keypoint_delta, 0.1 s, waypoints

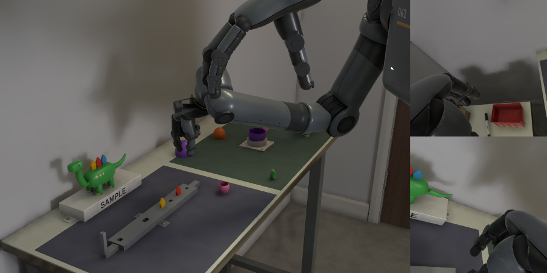R -49 501 1148, 1 100 1, -51 0 86, 9, tips 17 28 124, 25 64 125, 6 44 74, -13 40 67. L 68 175 611, 0 100 0, 100 0 8, 96, tips 17 13 122, 29 -106 123, 6 -107 125, -18 -107 121. Base. Camera 631, 0 38 93, 100 0 0

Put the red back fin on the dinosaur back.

R487549475491501499484499506t501500500i500500500m500500500r500500500 L500500500 B500500500
